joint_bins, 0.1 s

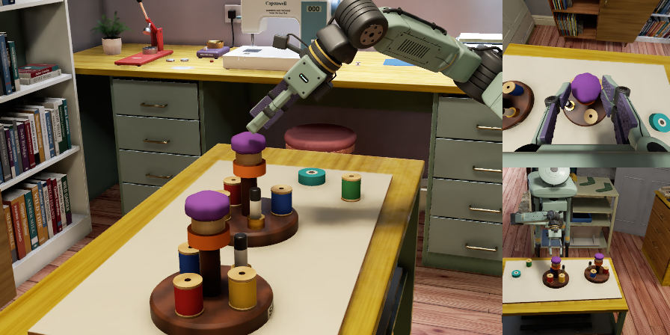R joints 69 105 -62 112 81 -81 -130, 785 -74 224, 70 -3 -71, -4 -100 0, 52. Torso joints 620. Base. Camera 562 1062 537, 20 -92 -33, -98 -20 -2

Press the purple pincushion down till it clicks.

121 132 125 114 139 119 121 53 128 128 128 128
